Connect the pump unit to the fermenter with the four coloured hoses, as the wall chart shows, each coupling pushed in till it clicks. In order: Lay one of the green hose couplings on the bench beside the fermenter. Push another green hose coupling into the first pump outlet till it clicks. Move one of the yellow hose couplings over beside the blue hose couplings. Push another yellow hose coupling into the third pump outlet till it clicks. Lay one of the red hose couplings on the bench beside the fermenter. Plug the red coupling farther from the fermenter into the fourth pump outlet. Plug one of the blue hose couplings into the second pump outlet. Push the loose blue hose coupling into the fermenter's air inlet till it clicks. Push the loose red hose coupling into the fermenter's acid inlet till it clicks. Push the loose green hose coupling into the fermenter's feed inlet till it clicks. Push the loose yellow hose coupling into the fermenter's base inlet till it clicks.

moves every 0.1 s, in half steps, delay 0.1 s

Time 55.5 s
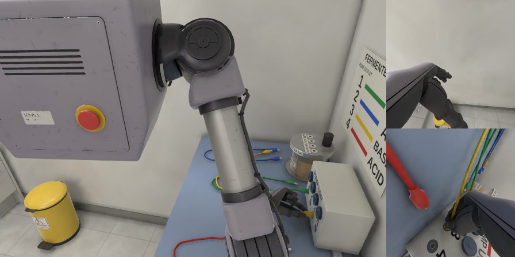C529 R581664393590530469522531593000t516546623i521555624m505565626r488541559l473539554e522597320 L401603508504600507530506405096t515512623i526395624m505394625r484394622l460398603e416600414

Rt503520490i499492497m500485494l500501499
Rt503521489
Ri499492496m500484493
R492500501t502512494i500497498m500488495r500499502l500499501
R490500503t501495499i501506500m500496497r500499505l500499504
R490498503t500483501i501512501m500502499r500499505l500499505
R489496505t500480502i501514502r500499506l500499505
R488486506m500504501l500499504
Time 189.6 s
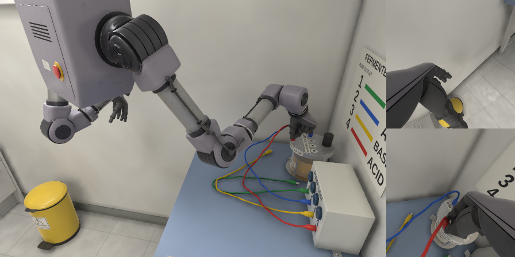C529 R592630461488599512587505549001t512535626i521558628m505543622r488543556l472541551e512601398 L403637518468588465480458412096t515512623i526395624m505394625r484394622l460398603e373608449

R476516500499464487500
R475522497499464487500t504524491m500498499
R474528496499466484500t504527490i498480493m500498499
R475528494499466484500t504529489i498479492m500498499
R476526495500466483500t503518493i499492496m500498498
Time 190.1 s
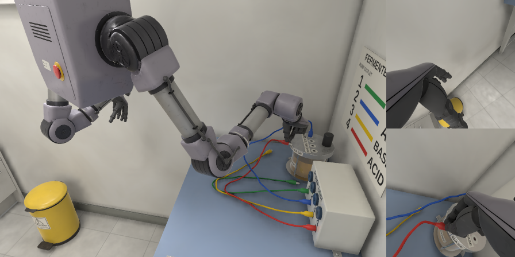C529 R586634461499600509565494575000t514541624i521548625m505546623r488543556l472541551e508603391 L403637518468588465480458412096t515512623i526395624m505394625r484394622l460398603e373608449

R481522496503468480500m500497498r500499501l500499501
R481522496503470480500t504521491i499492496m500495497
R487514498499482487500t504522491i499490496m500494497
hold
Rr500500499l500500499
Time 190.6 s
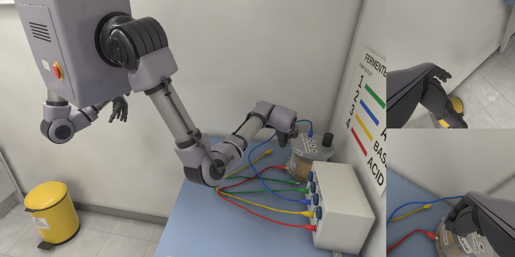C529 R582639460512599510544485589000t514542624i521550625m505547623r488543556l472540551e503605384 L403637518468588465480458412096t515512623i526395624m505394625r484394622l460398603e373608449

R501500498502500501500t503519492i499490496r500501499l500501499
Rt502510496i500495498m500499500r500501498l500501498
Rt501502499i500500499m500503502
Rr500499502l500499501
Rr500498504l500499503
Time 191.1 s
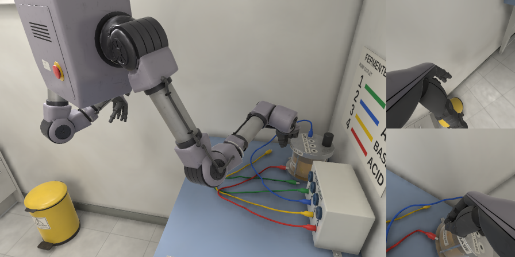C529 R582639460512599511544485589000t514541624i521551625m505548624r488543555l472541550e504605383 L403637518468588465480458412096t515512623i526395624m505394625r484394622l460398603e373608449

Rl500499504
Ri500498500r500499503l500499503
hold
R494490505498502496500t500500499i500501500m500503500r500500502l500499502
R486482509494504488500t500492500i501509500m500510501r500499504l500499503
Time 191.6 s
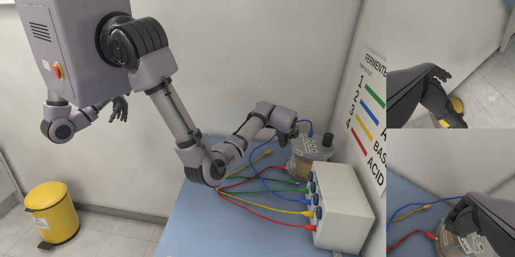C529 R582639460512599511544485588000t515541624i521552626m505550625r488541560l473539554e504605383 L403637518468588465480458412096t515512623i526395624m505394625r484394622l460398603e373608449

R481498519488506479500t500486500i501516501m500516501r500499505l500499505
R481526526484510468500t500486501i501514500m500514501r500499505
R491556523479514460500
R502582514475514457500
R510586507477512461500t501499500
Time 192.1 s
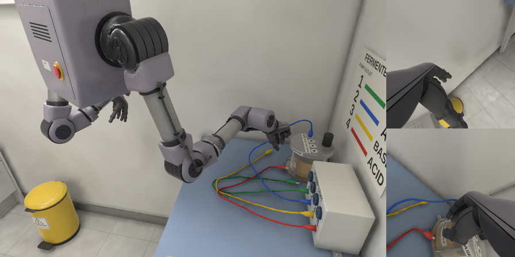C529 R580645464538593495548485586025t514527624i522567625m505566626r489540566l473538559e489610396 L403637518468588465480458412096t515512623i526395624m505394625r484394622l460398603e373608449

R512578504480510466500
R508558503488506476500
R503538502494502488500i500499500
R503520500
hold
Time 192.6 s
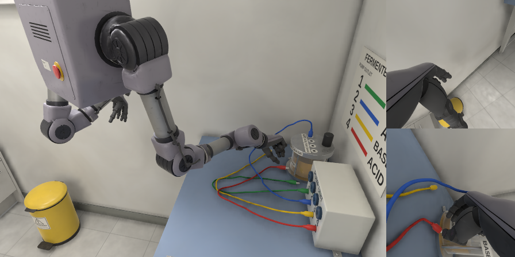C529 R582661464556581481550485585025t515527624i522567625m505567626r489540566l473538559e481611404 L403637518468588465480458412096t515512623i526395624m505394625r484394622l460398603e373608449

hold
hold
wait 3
R507504498496504492500
R514508495492506484500
R515512496493508480500
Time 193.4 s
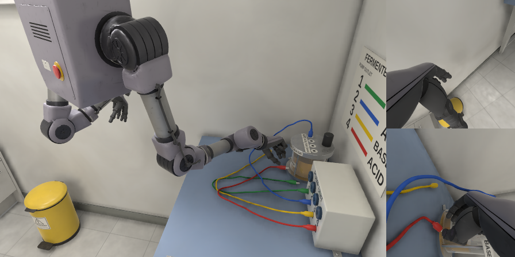C529 R583661464558578478551485584025t515527624i522567625m505567626r489540566l473538559e482611405 L403637518468588465480458412096t515512623i526395624m505394625r484394622l460398603e373608449

R514514498493508480500
R507524500493504482500
R502532501495500486500
R498532499497500490500
R498526499498500493500
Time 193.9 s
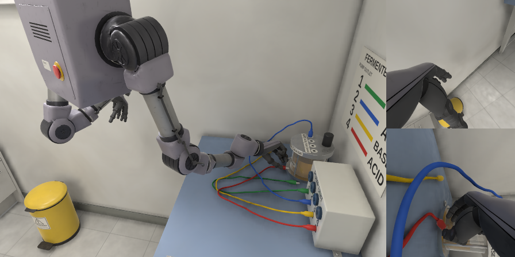C529 R586667463569567471552482583025t515527624i522567625m505567626r489540566l473538559e486610405 L403637518468588465480458412096t515512623i526395624m505394625r484394622l460398603e373608449

R499514502498498496500
R500506503498498496500t500501500i500498500m500497500
R500504500498500496500t500505500i500495500m500494500
R500502500498500496500
R500502500498500496500t500504500i499495500m500494499
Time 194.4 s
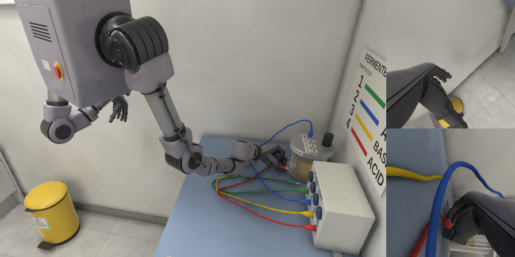C529 R586670463572563470551482584019t515529624i522564625m505563626r489540566l473538559e488610405 L403637518468588465480458412096t515512623i526395624m505394625r484394622l460398603e373608449

R500500500498500496500t500504500i499495500m500494500
R500500500498500496500t500504500i499495500m500494500
Rt500499500i500499500m500495500
R500502500500500497500t500504499i500497499m500498499
R498502499498500496500t501513496i499493497m500495497r500500498l500500499
